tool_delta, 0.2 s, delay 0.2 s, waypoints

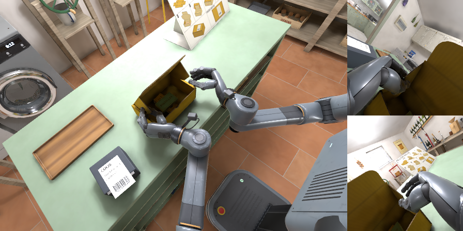R 33 513 443, -93 22 30, 28 -12 95, 17, tips 18 32 123, 25 68 125, 6 64 124, -14 64 120. L -140 534 320, -45 17 88, 89 12 43, 0, tips 18 -41 122, 25 -59 126, 6 -56 125, -13 -52 120. Base. Camera 646, -7 87 48, 100 8 0

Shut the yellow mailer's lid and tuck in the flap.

R501538479525482487547t499473500i502520499m500524500r498523502 L491504503497498500499t502483493i499517494m500507497r500500500 B500500500
